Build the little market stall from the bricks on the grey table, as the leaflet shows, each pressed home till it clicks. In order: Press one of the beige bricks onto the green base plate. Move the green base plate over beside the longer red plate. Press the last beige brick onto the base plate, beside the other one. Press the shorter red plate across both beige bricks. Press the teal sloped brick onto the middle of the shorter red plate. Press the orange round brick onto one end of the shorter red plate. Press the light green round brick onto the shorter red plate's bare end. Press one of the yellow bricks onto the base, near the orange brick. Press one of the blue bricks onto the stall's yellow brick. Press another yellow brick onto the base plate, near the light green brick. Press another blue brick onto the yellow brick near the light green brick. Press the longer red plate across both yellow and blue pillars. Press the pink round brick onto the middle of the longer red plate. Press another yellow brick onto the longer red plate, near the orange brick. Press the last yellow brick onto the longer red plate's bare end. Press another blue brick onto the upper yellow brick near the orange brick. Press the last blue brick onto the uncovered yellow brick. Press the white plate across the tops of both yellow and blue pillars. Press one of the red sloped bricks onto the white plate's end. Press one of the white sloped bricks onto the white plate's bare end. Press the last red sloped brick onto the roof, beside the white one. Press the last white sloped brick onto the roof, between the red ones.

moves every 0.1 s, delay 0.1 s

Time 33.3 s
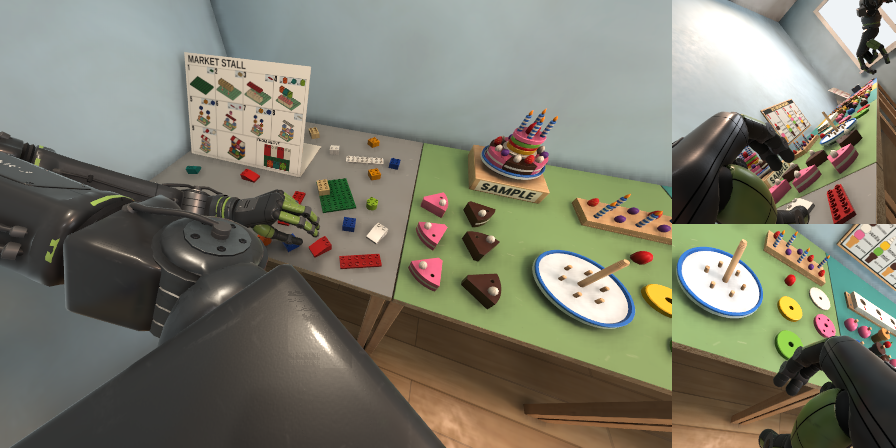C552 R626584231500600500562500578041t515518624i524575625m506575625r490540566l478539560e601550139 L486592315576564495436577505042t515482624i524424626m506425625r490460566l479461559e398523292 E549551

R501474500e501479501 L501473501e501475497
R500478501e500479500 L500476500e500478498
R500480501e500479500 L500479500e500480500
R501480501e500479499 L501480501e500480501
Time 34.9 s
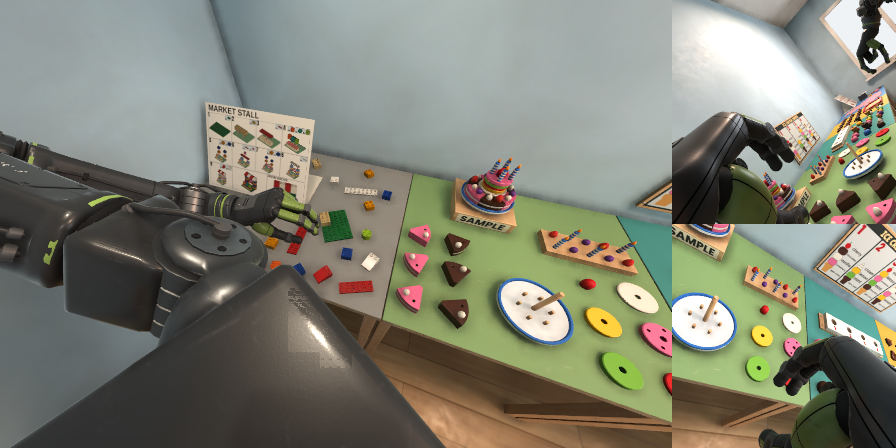C552 R626582231500600500562500578041t515518624i524575625m506575625r490540566l478539560e601550139 L485591315576564495436577505042t515482624i524424626m506425625r490460566l479461559e398522291 E549551

R500491500e499485499 L500490501e499489504
hold
hold
hold
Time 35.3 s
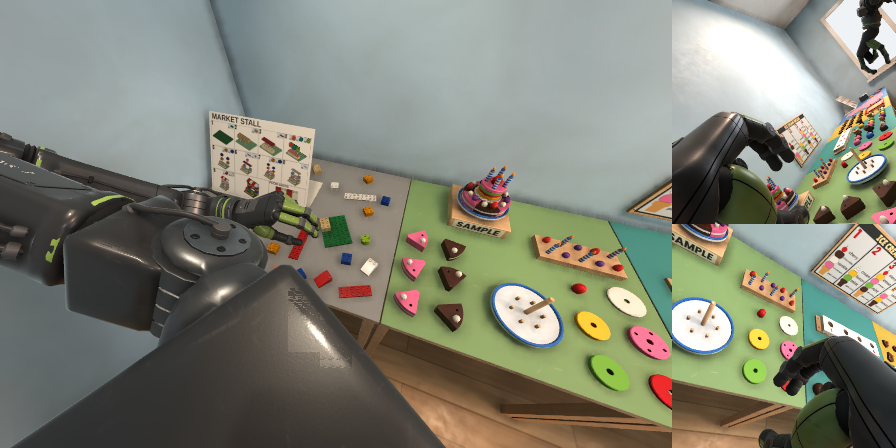C552 R626585231500600500563500578041t515518624i524575625m506575625r490540566l478539560e600552138 L485593315576564495436577505042t515482624i524424626m506425625r490460566l479461559e397525292 E549551

hold
hold
R501499501 B500500501
B499503508
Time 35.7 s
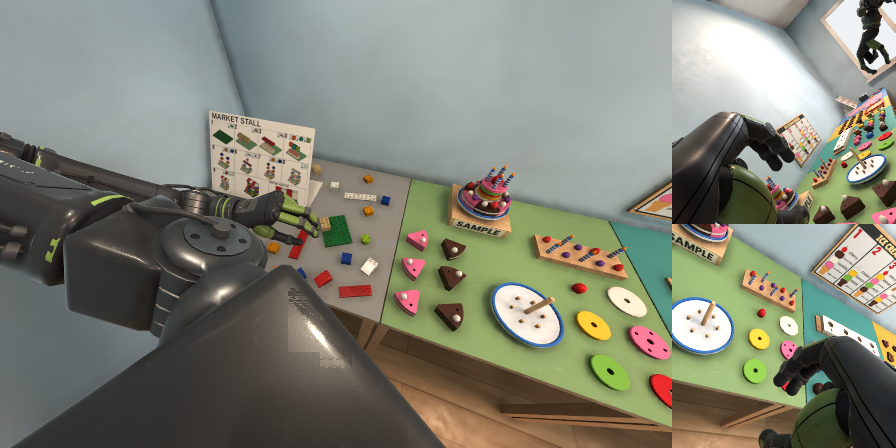C552 R626584231500600500562500578041t515518624i524575625m506575625r490540566l478539560e601551138 L485593315576564495436577505042t515482624i524424626m506425625r490460566l479461559e397524292 E549551

B497508520
B496514534
L498500502 B494518545
B492522555
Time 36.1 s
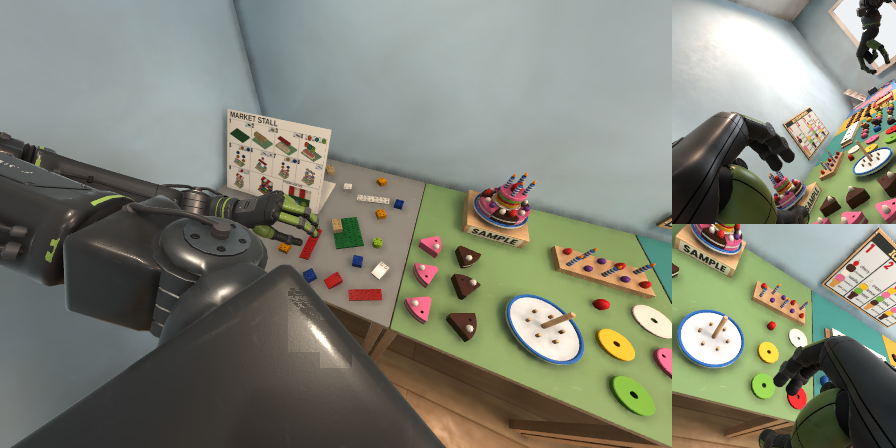C552 R626585231500600500562500578041t515518624i524575625m506575625r490540566l478539560e600551139 L485593315576564495436576505042t515482624i524424626m506425625r490460566l479461559e397524292 E549551

B491525564
B490528571
B489529574
B489529574
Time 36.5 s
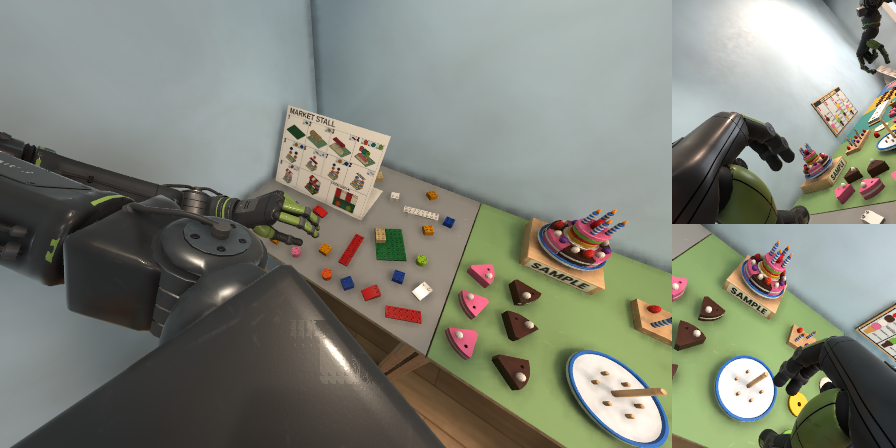C552 R626584231500600500562500578041t515518624i524575625m506575625r490540566l478539560e600551138 L485593315576564495436577505042t515482624i524424626m506425625r490460566l479461559e397524292 E549551

B489528572
B490527569
B491524562
B492521554
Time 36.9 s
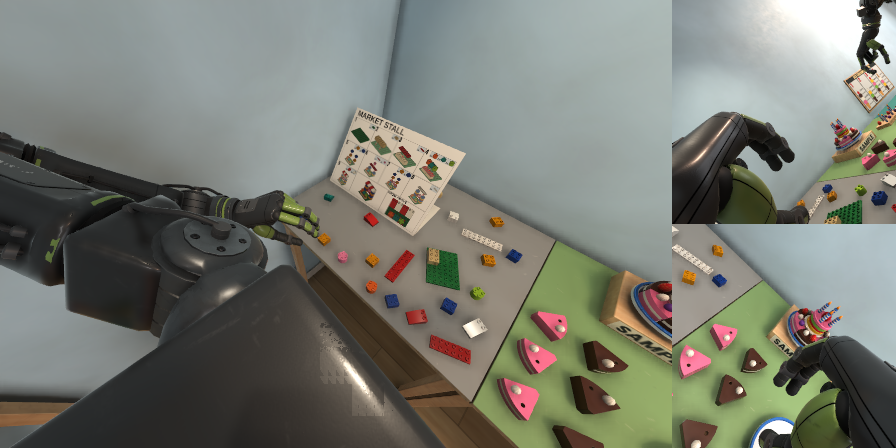C552 R626584231500600500562500578041t515518624i524575625m506575625r490540566l478539560e601551138 L485593315577564495436577505042t515482624i524424626m506425625r490460566l479461559e398524291 E549551

B494517542
B496512531
B498507518
B501503508
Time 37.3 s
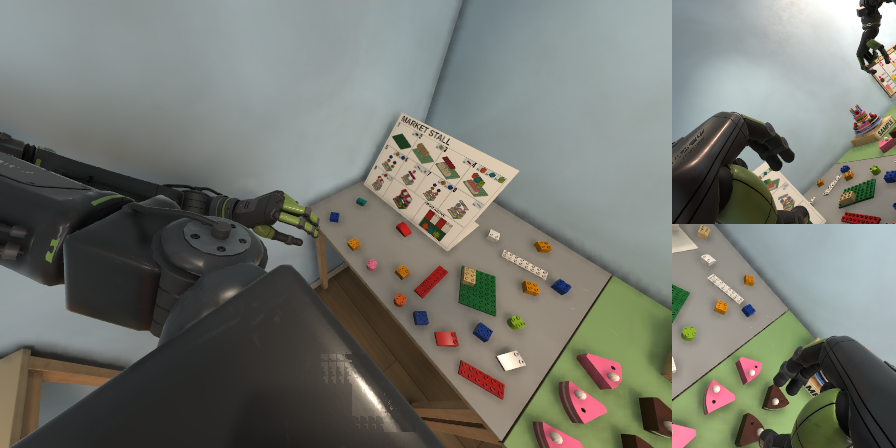C552 R626584231500600500562500578041t515518624i524575625m506575625r490540566l478539560e601551138 L486593315577564495436577505042t515482624i524424626m506425625r490460566l479461559e398524291 E549551

B506502509
B513504521
B521508536
B529511549
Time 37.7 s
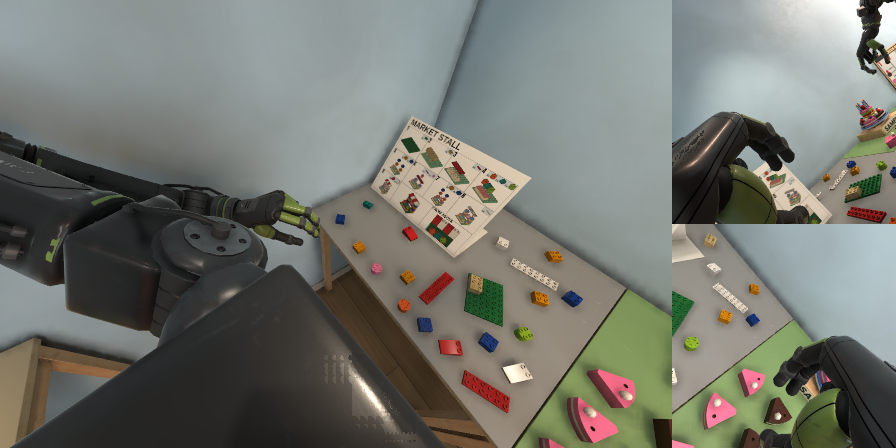C551 R626584232500600501563499578041t515518624i524575625m506575625r490540566l478539560e601552140 L486592316576564495436577505042t515482624i524424626m506425625r490460566l479461559e398525294 E549551

B535514558
B539516566
B542517571
B543518574
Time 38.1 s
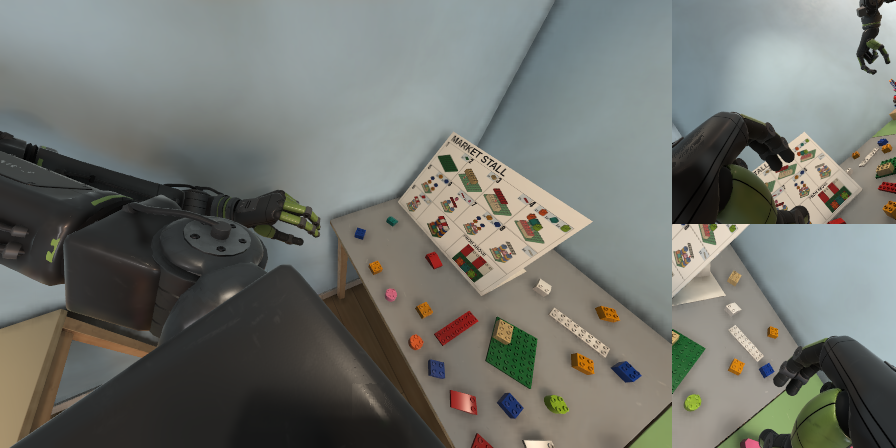C552 R626585231500600500562500578041t515518624i524575625m506575625r490540566l478539560e601551138 L485593315576564495436577505042t515482624i524424626m506425625r490460566l479461559e397524292 E549551

B543519574
B542518572
B539516568
B535515561
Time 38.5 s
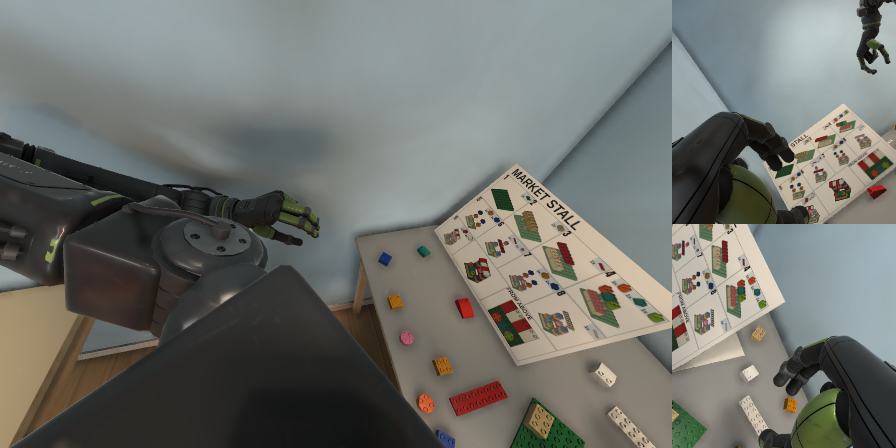C552 R626584231500600500562500578041t515518624i524575625m506575625r490540566l478539560e600551138 L485593315576564495436577504042t515482624i524424626m506425625r490460566l479461559e397524291 E549551

B530512552
B524509541
B517506528
B509503515
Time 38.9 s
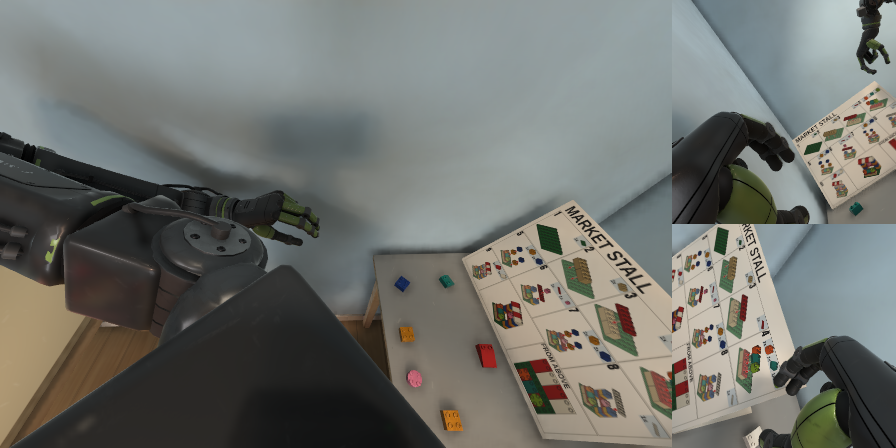C552 R626585231500600500562500578041t515518624i524575625m506575625r490540566l478539560e600551137 L485593315576564495436577504042t515482624i524424626m506425625r490460566l479461559e397524291 E549551

hold
hold
hold
hold
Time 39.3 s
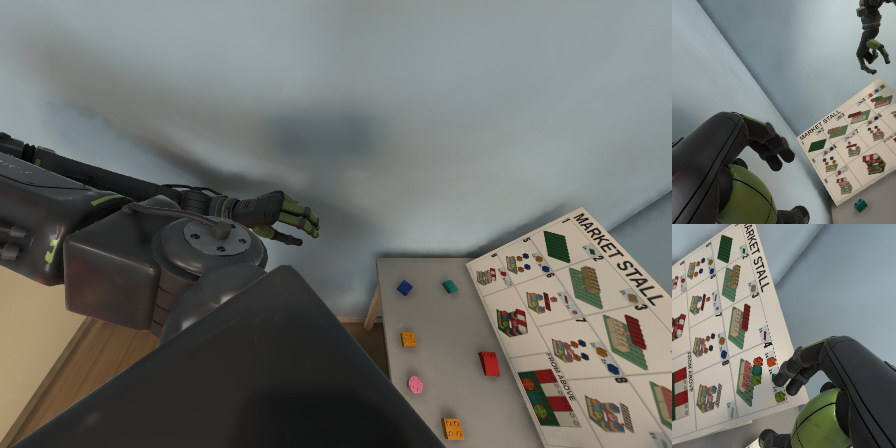C552 R626584231500600500563500578041t515518624i524575625m506575625r490540566l478539560e601551139 L485592315576564495436577505042t515482624i524424626m506425625r490460566l479461559e398524292 E549551

hold
hold
hold
hold
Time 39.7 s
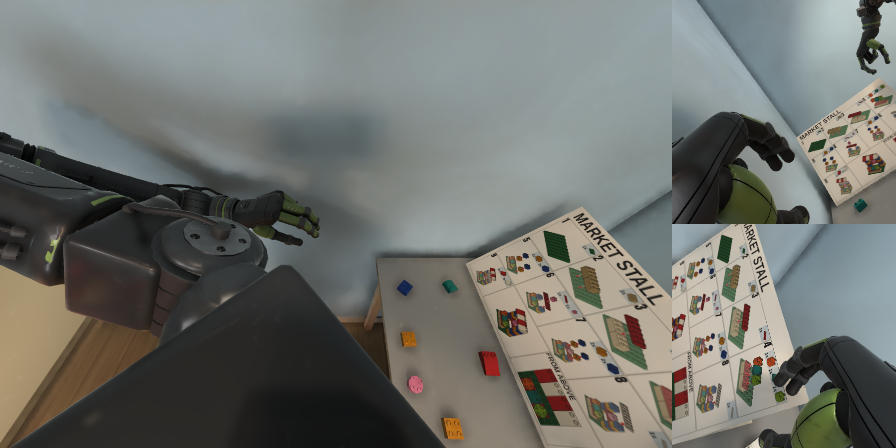C552 R626584231500600500562500578041t515518624i524575625m506575625r490540566l478539560e601551138 L485593315576564495436577505042t515482624i524424626m506425625r490460566l479461559e397524292 E549551

hold
E493500
E472500
E442500
E409500
